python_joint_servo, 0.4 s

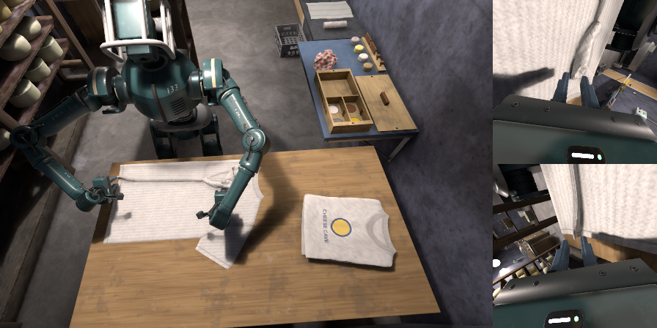R joints 87 52 -119 97 -63 95 -51, 289 -289 66, -74 1 -67, 67 -1 -74, 22. L joints 84 27 -115 66 -55 103 -57, 400 204 71, -75 1 -66, -66 2 75, 22. Torso joints 406. Base. Camera 857 296 1060, -52 2 -85, 7 100 -3
right.servo_j([1.515, 0.912, -2.071, 1.687, -1.101, 1.667, -0.883])
right.gripper.move(0.022)
left.servo_j([1.469, 0.466, -2.004, 1.145, -0.966, 1.800, -0.992])
left.gripper.move(0.022)
torso.move(0.406)
base.move(0.000, 0.000, 0.000)

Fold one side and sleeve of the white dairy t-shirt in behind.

right.servo_j([1.529, 0.946, -2.070, 1.745, -1.138, 1.630, -0.857])
right.gripper.move(0.006)
left.servo_j([1.487, 0.492, -2.001, 1.233, -1.014, 1.769, -1.039])
left.gripper.move(0.034)
